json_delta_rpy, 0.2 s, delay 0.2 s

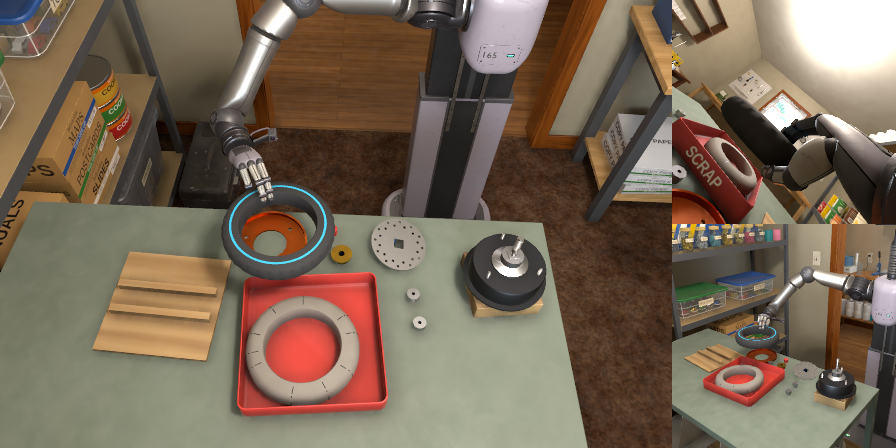R 475 -477 151, 72 35 -59, 53 26 80, 33, tips 12 15 104, 20 62 105, 6 60 105, -9 36 47. Base. Camera 1128 -301 984, -58 -3 -81, -5 100 0

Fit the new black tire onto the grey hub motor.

{"arm": {"position": {"x": 10.5, "y": 42.8, "z": 10.1}, "rotation": {"roll": -0.4, "pitch": 0.3, "yaw": 6.8}, "grip": 0.22}}
